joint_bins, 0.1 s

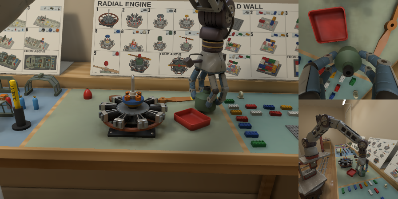R joints -13 54 72 0 53 -69, 966 161 45, 0 1 -100, 14 99 1, 51, tips 19 -34 146, 18 33 146, -18 32 146, -18 -33 146. Torso joints 393. Base. Camera 390 -319 355, 55 74 -40, 81 -59 2

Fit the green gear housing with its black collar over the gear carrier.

128 125 127 128 131 128 73 128 128 128 128 128 128 128 128 128 128 128 128 128 128 128 128
